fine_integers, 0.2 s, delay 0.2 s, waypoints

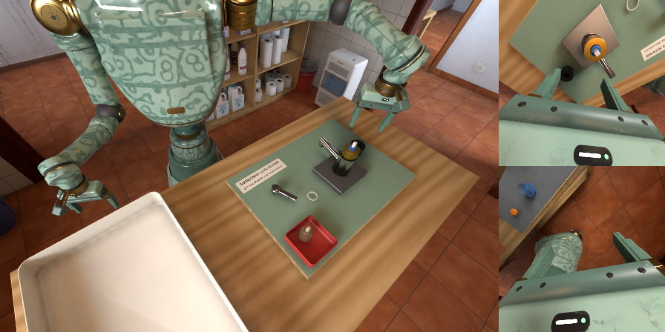R 362 -306 787, 0 0 -100, 0 -100 0, 110. L 361 587 1051, -1 0 -100, -39 -92 0, 76. Base. Camera 828 131 1505, -62 13 -78, 17 99 3
36220,-30643,78700,-31411,-5,6,11000,36125,58691,105129,30752,-6292,-143,7556,0,0,0

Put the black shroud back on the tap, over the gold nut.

36199,-30640,78758,-31413,-4,0,11000,33660,61473,104866,31142,-3858,-143,7556,-3,1,0
